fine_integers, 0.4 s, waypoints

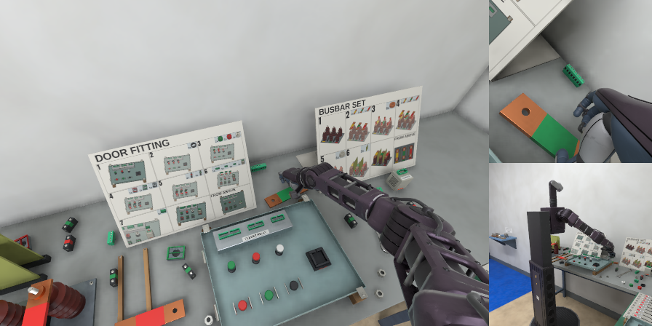R 576 -233 30, 0 0 -100, 95 33 0, 32, tips 12 9 91, 13 70 92, 5 36 62, -8 34 55, -18 33 50. Base. Head -9 49. Camera 128 -15 714, 65 -10 -75, -15 -99 0
57637,-23327,3036,18242,25568,20,3199,1241,867,9111,1280,7026,9242,517,3625,6211,-796,3364,5522,-1800,3294,5000,0,0,0,-1508,8516

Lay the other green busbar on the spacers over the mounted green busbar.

57530,-23294,-199,18370,25522,22,3208,1237,877,9105,1282,7066,9235,519,3623,6198,-790,3363,5496,-1787,3303,5002,-8,13,2,-1508,8516
